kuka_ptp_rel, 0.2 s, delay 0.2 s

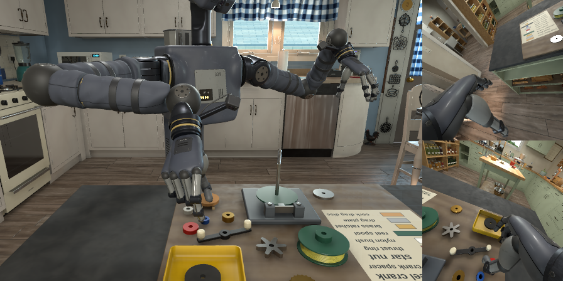R joints 89 60 -95 114 44 -77 106, 581 -286 79, 22 16 -96, 77 -64 7, 41, tips 15 8 118, 15 86 119, 7 43 74, -10 40 66, -21 39 59. L joints -12 72 51 128 81 -98 23, 378 425 211, 0 0 -100, -100 0 0, 96, tips 15 12 123, 21 -106 124, 4 -106 125, -13 -107 122, -28 -104 102. Torso joints 591. Base. Camera 989 -514 344, -83 49 -28, 51 86 0

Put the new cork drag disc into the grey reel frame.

R: PTP_REL {A1 -1.22, A2 4.81, A3 -0.22, A4 4.98, A5 4.93, A6 9.76, A7 -14.13}
R: GRIP(41.1)
L: PTP_REL {A1 -0.02, A2 0.01, A3 -0.05, A4 -0.06, A5 -0.02, A6 0.05, A7 -0.04}
